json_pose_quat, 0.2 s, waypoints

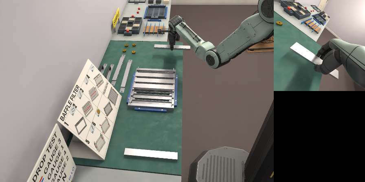R 522 -507 77, 0 0 -100, 12 -99 1, 31, tips 19 30 149, 30 80 150, 8 80 150, -13 51 68. Base. Camera 312 910 976, 24 -70 -67, -96 -27 -6
{"arm": {"position": [0.522, -0.507, 0.077], "rotation": [0.003, 0.998, 0.062, 0.001], "gripper": 0.031, "thumb": [0.019, 0.030, 0.149], "index": [0.030, 0.080, 0.150], "middle": [0.008, 0.080, 0.150], "ring": [-0.013, 0.051, 0.068]}, "base": [0.000, 0.000, 0.000]}

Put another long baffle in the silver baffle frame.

{"arm": {"position": [0.528, -0.449, 0.079], "rotation": [0.000, 0.998, 0.063, -0.001], "gripper": 0.016, "thumb": [0.021, 0.049, 0.144], "index": [0.029, 0.070, 0.147], "middle": [0.007, 0.071, 0.147], "ring": [-0.013, 0.050, 0.068]}}
